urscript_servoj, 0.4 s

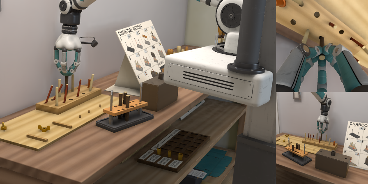R joints 0 65 56 5 60 -86, 762 18 123, -1 7 -100, 12 99 7, 6, tips 0 -11 146, 10 -4 146, 7 9 146, -6 9 147, -11 -3 146. Torso joints 745. Base. Camera -532 1187 580, 60 -75 -29, -77 -64 6
servoj([0.0038, 1.1299, 0.9740, 0.0877, 1.0524, -1.5022])
rq_move(245)
set_thumb([0.000, -0.011, 0.146])
set_index([0.010, -0.004, 0.146])
set_middle([0.007, 0.009, 0.146])
set_ring([-0.006, 0.009, 0.147])
set_little([-0.011, -0.003, 0.146])
set_torso([0.745])
set_base([0.000, 0.000, 0.0000])

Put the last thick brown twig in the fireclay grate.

servoj([-0.0296, 1.1170, 0.9947, -0.0054, 1.0286, -1.5138])
rq_move(230)
set_thumb([0.002, 0.009, 0.132])
set_index([-0.020, 0.006, 0.121])
set_middle([-0.012, -0.013, 0.124])
set_ring([0.013, -0.017, 0.122])
set_little([0.018, 0.005, 0.124])
set_base([0.000, 0.000, 0.0011])
